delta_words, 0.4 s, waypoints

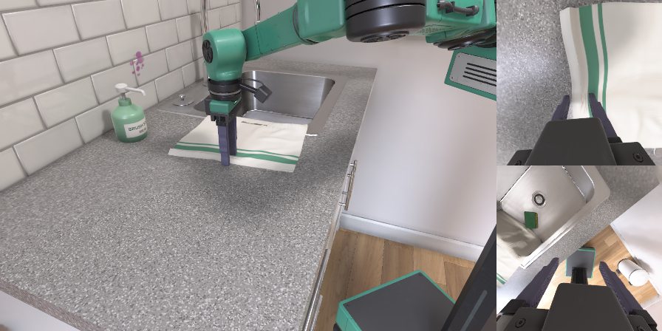R 352 135 988, 0 100 0, 93 0 37, 80. L -49 361 621, 0 100 1, 29 -1 96, 37. Camera 1284, -1 53 85, 100 2 0

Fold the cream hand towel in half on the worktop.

R near 1 tipaway 0 L left 16 down 2 near 77 ccw 1 tipleft 1 close 1
